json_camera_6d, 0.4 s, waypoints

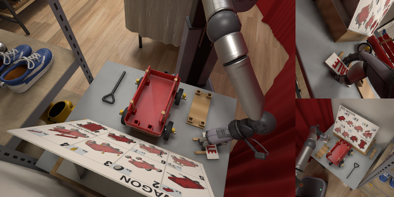R 233 173 641, 0 52 85, -100 1 -1, 37, tips 12 14 105, 19 63 105, 5 64 105, -8 34 50. Base. Camera 653, 0 -51 -86
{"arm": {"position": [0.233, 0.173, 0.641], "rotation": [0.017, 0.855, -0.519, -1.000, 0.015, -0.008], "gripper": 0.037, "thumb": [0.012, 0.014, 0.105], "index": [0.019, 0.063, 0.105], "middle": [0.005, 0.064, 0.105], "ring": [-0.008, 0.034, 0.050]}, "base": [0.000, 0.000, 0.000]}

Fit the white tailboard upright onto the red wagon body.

{"arm": {"position": [0.232, 0.166, 0.630], "rotation": [0.027, 0.854, -0.520, -1.000, 0.023, -0.014], "gripper": 0.022, "thumb": [0.014, 0.034, 0.100], "index": [0.019, 0.054, 0.104], "middle": [0.005, 0.054, 0.103], "ring": [-0.008, 0.035, 0.047]}, "base": [0.000, 0.000, 0.000]}
